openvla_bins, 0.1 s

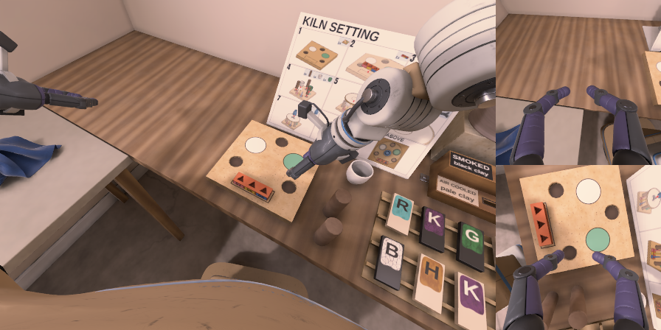R 116 -3 462, -26 31 92, 69 -60 40, 44, tips 0 -31 146, 0 30 147. L -356 -141 447, 26 -20 95, 94 29 -20, 25, tips 0 21 146, 0 -21 146. Base. Camera 481, 0 -56 -83

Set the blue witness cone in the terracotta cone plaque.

145 122 126 129 133 137 90 128 128 128 128 128 128 128 128 128 128 128 128 52 128 128 128 128 128 128 128 128 128
